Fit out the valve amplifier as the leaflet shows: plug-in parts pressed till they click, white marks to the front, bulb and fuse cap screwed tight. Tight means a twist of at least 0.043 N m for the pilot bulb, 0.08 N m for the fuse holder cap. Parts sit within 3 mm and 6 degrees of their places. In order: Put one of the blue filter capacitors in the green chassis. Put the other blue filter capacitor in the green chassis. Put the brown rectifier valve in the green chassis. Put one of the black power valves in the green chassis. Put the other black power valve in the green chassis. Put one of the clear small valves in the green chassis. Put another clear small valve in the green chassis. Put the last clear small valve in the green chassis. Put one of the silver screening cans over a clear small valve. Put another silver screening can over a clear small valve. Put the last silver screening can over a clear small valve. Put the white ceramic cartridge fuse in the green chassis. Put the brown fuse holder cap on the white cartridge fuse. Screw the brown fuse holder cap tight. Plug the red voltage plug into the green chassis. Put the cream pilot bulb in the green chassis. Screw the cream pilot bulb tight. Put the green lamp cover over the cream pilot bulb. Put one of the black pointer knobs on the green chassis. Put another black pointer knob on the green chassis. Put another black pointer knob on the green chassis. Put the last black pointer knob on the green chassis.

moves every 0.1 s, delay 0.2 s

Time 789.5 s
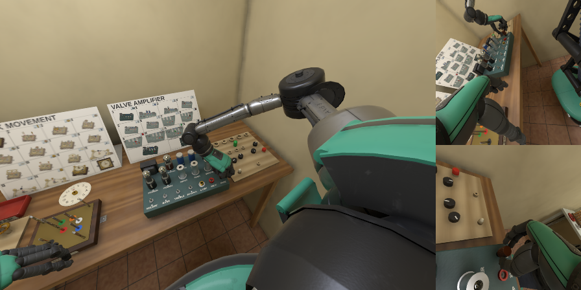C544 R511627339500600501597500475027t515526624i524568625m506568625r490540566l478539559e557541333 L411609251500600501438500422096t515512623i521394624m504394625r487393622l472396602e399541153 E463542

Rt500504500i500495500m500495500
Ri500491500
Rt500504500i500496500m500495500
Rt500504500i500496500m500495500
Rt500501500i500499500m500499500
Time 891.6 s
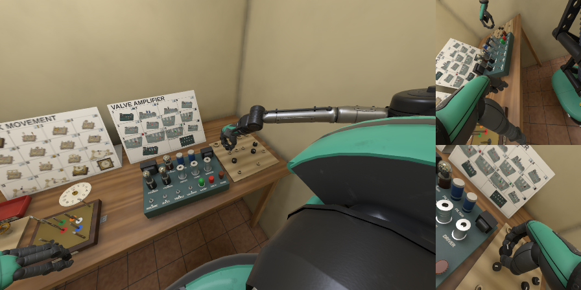C544 R517615364502600501435500576017t515532624i523563625m506564625r490542556l478542551e604540308 L411610251500600501438500422096t515512623i521394624m504394625r487393622l472396602e399541153 E463542

R456497469499460501500
R456497469499461500500
R456497469499461500500e469507525
R456496469499460500500e464506526
R457496469500460500500
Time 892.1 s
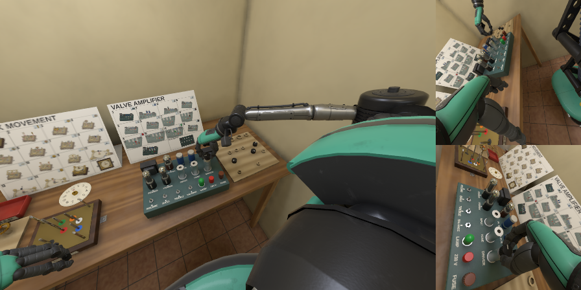C544 R494613348501600502401501516017t515532624i523563624m506564625r490542556l478542551e596544316 L411610251500600501438500422096t515512623i521394624m504394625r487393622l472396602e399541153 E463542

R457497468500461500500
R457496469500461500500
R457496469499461500500
R458496469499461500500e438508514
R457497469500461500500e433505509
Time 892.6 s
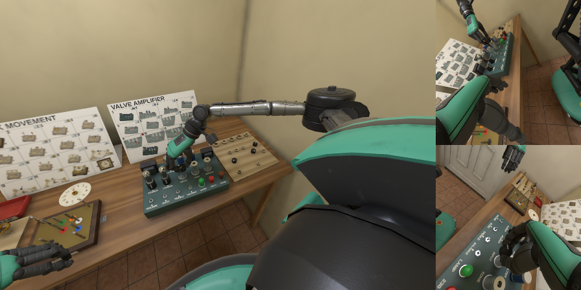C544 R472611332501600502415502447017t515532624i523563624m506564625r490542556l478542551e573548329 L411610251500600501438500422096t515512623i521394624m504394625r487393622l472396602e399541153 E463542

R458501470501462500500
R460509471500464500500
R467518475500470501500
R475528481500478501500
R485532489500486500500
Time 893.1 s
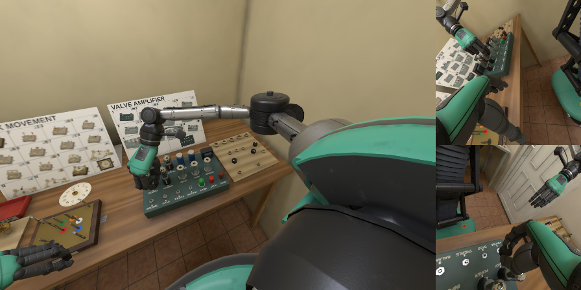C544 R450613317501600501467501406017t515532624i523563624m506564625r490542556l478542551e539553332 L411610251500600501438500422096t515512623i521394624m504394625r487393622l472396602e399541153 E463542

R493529495
R498520499501498500500e493505496
Rt501517494i499493498m500491497r499501499
R500501500t500516495m500492497
hold
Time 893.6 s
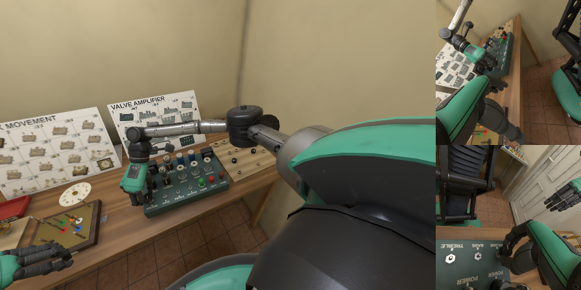C544 R445627312501600501484501401017t515532624i523563624m506564625r490542556l478542551e524560326 L411610251500600501438500422096t515512623i521394624m504394625r487393622l472396602e399541153 E463542

hold
R501503501499501501500
R501506502497501501500
R501508502
R500508500
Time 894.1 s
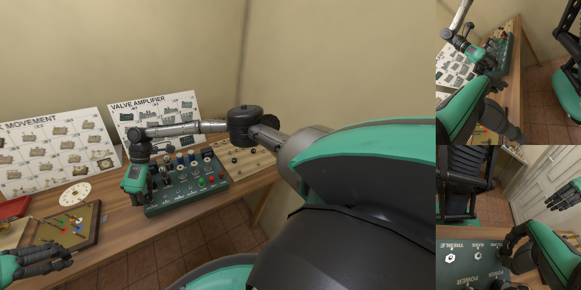C544 R445627312500600501484501401018t514531624i523563625m506564625r489543556l478542551e524560326 L411610251500600501438500422096t515512623i521394624m504394625r487393622l472396602e399541153 E463542

R500512500t502516495
R500516499
R500512500
Rt503518494m500491497
Rt503521492i499491497m499490496
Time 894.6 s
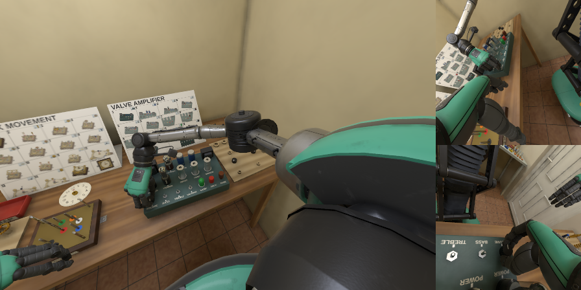C544 R445633313500600499483499401017t514531624i523563624m506564625r489543556l478542551e523563325 L411610251500600501438500422096t515512623i521394624m504394625r487393622l472396602e399541153 E463542

Rt503523491i498490496m499489495
Rt503525490i498489496m499488495
R501505500500503500500t503524491
R501505500500505500500
R500505500500504499500
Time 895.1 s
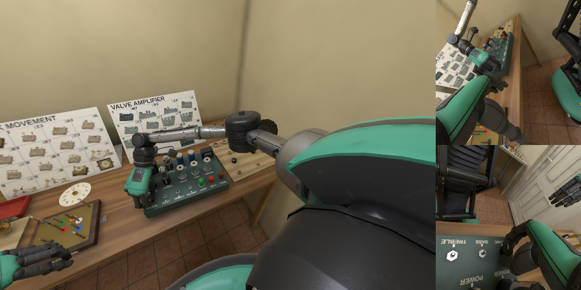C544 R444633313499600499483499401017t515532623i523563624m506564624r489543556l478542551e523563325 L411610251500600501438500422096t515512623i521394624m504394625r487393622l472396602e399541153 E463542

R500506500
R500508500
R500510500
R500511500
hold
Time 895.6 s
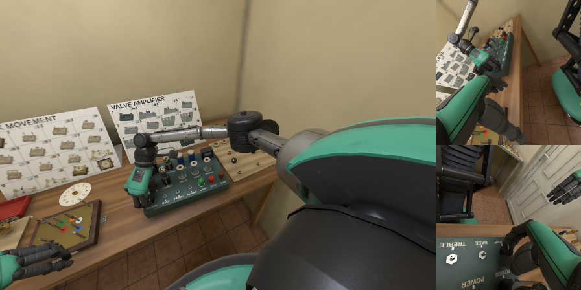C543 R444633313500600499479499402016t515532623i523563624m505563624r489543556l478542551e524563325 L410610251500600501438500422096t515512623i521394624m504394625r487393622l472396602e399541153 E463542

hold
R500503500
R500499500
R500499500
hold
hold
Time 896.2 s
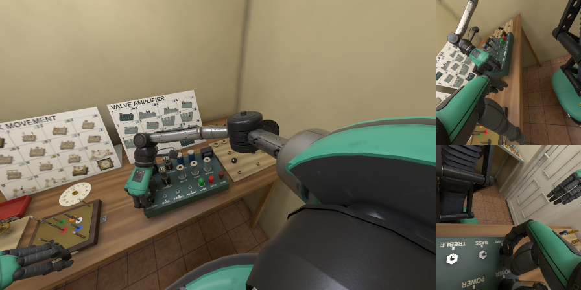C544 R445633313500600499479499402017t515532623i524563624m505563624r489543556l478542551e524563325 L411610251500600501438500422096t515512623i521394624m504394625r487393622l472396602e399541153 E463542

Rt502519494i499492498m500491497
Rt501507498i500497499m500497499
R500501500t500499500i500501500m500501500
Rt500499500m500501500
Rt500499500i499502500m500502500
Rt500498500i500502500m500502500
Rt500497500i500504500m500504500
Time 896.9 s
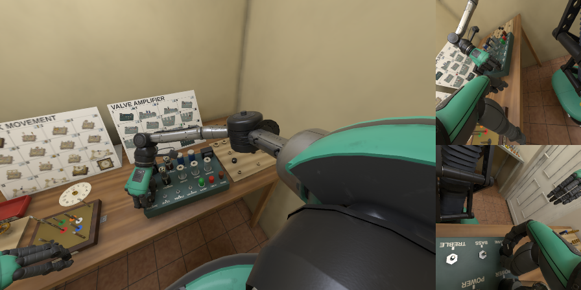C544 R445633313500600499479499402020t515529624i524565624m505565625r489543556l478542551e525564325 L411610251500600501438500422096t515512623i521394624m504394625r487393622l472396602e399541153 E463542

Rt500497500i500503500
R500494499t500495500i500504500m500503500r500499502l500499501
R500484499m501502500r500498506l501498505e504490504
R502472501500502500500t500497501i500502501m501502501r500499504l500499503e508484508
R504464503500505500500r501498504l501498504
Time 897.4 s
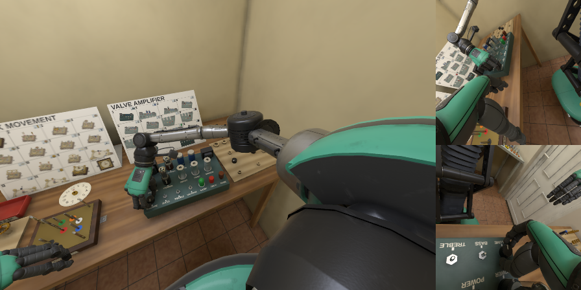C544 R445632312500600499479499402030t514525624i524570624m505570625r490542557l478541552e525563325 L411610251500600501438500422096t515512623i521394624m504394625r487393622l472396602e399541153 E463542

R512461509500508500500t501499500m500501500r500499505l501498503
R524461518500512500500
R538471527500515500500r500501503l500500502
R547485533500516500500e557488507
R552496536500516499500r500500501e558491501
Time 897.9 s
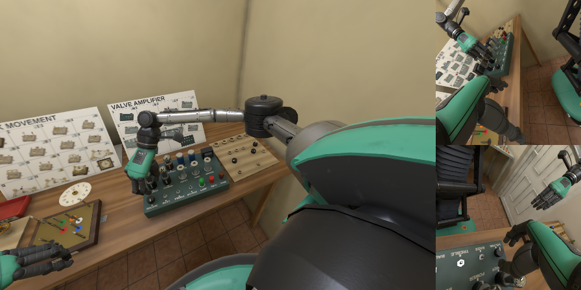C544 R452613318499600500465499406034t515522624i524571625m506572625r490540565l479538558e536555331 L411610251500600501438501422096t515512623i521394624m504394625r487393622l472396602e399541153 E463542

R553501537499517499500l500501501e556493496
R553504537499517499500e553494492
R552504537500516499500e549494489
R552504537500516499500e544493487
R553504537500517500500
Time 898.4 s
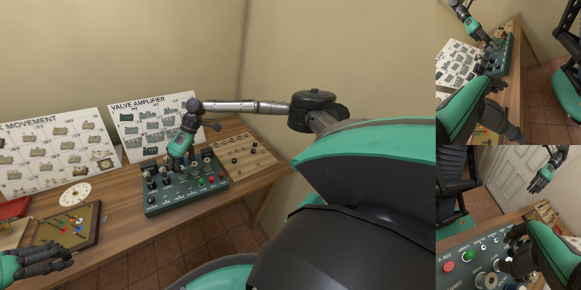C544 R479612336500600500439499421034t515522624i524571625m506572625r490540566l478539559e565551331 L411610251500600501438500422096t515512623i521394624m504394625r487393622l472396602e399541153 E463542

R553504537500517500500
R553504538500517499500
R552504537500517499500
R552507537500517499500
R548515534500516499500
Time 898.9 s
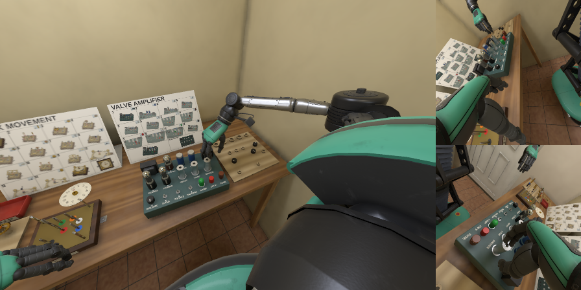C544 R507614356500600500418500443034t515522624i524571625m506572625r490540566l478539560e585547323 L411610251500600501438500422096t515512623i521394624m504394625r487393622l472396602e399541153 E463542

R543526531501516499500
R532536523501514499500
R519542513501510500500
R507541505501506500500e493509504
R502535501e492508504
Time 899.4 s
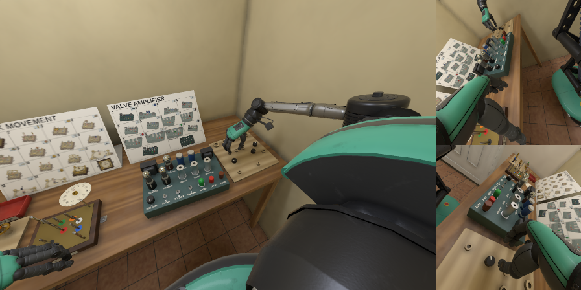C544 R528626371501600500405501468034t515522624i524571625m506572625r490540566l478539560e593547318 L411610251500600501438500422096t515512623i521394624m504394625r487393622l472396602e399541153 E463542

R499523500e492507505
R500511500500500500500
hold
R500499500
hold
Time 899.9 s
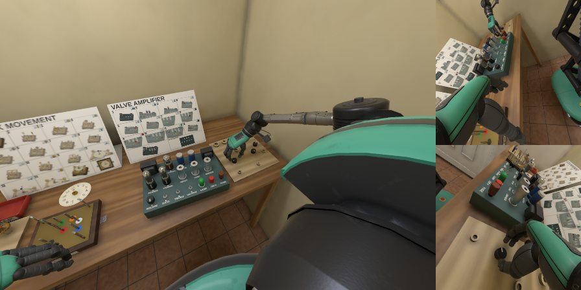C544 R530639371501600500404501471034t515522624i524571625m506572625r490540566l478539560e589551320 L411610251500600501438500422096t515512623i521394624m504394625r487393622l472396602e399541153 E463542

hold
R499503500
R499507500
R499512500
R500514500
R500510500
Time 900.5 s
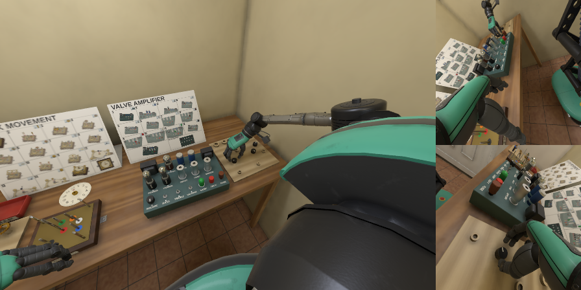C544 R529641372501600500404501471034t515522624i524571625m506572625r490540566l478539560e589552320 L411610251500600501438500422096t515512623i521394624m504394625r487393622l472396602e399541153 E463542

hold
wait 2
Rt500505500i500495500m500495500
Rt500510500i500490500m500490500
Rt500506499i500497499m500498499
Rt500499500i500499500m500499500
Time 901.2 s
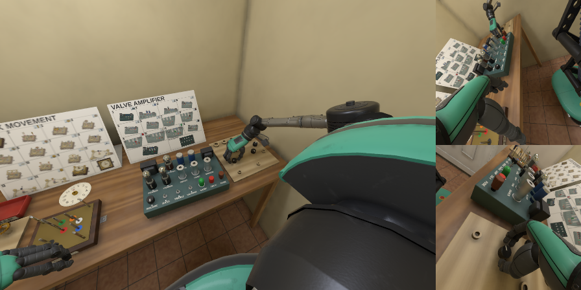C544 R529644372501600500404501471032t515523624i524570625m506570625r490540566l478539560e587554321 L411610251500600501438500422096t515512623i521394624m504394625r487393622l472396602e399541153 E463542

Rt500498500m500496500
Rt501509498i499494499m500495499r500500499l501500499
Rt502520494i499489497m500491496r500500497l501500497
Rt502523493i499489497m500491496
R500496499r500500497l501500497
